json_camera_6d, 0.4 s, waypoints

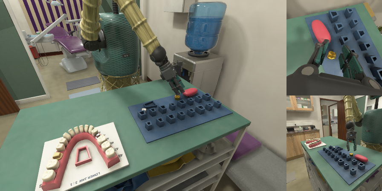R 207 -39 802, 57 76 32, -25 53 -81, 42. Base. Camera 478, -2 -84 -54
{"arm": {"position": [0.207, -0.039, 0.802], "rotation": [0.784, -0.385, -0.488, -0.248, 0.526, -0.814], "gripper": 0.042}, "base": [0.000, 0.000, 0.000]}

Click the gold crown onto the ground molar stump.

{"arm": {"position": [0.204, -0.006, 0.822], "rotation": [0.784, -0.384, -0.488, -0.248, 0.526, -0.814], "gripper": 0.042}, "base": [0.000, 0.000, 0.000]}
